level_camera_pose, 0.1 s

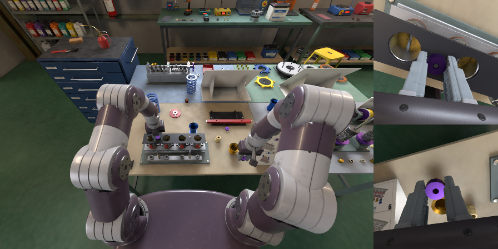R 281 665 309, 0 100 -1, -100 0 7, 26. L -166 697 449, 0 100 0, 98 0 20, 27. Base. Head 0 52. Camera 1604, 0 79 61, 100 0 0
R570666327500600499400500507026 L459674362500600500598500520027 B500500500 E500500

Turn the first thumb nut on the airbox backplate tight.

R570666327500600499400500507016 L458674362500600500598500519000 E501500
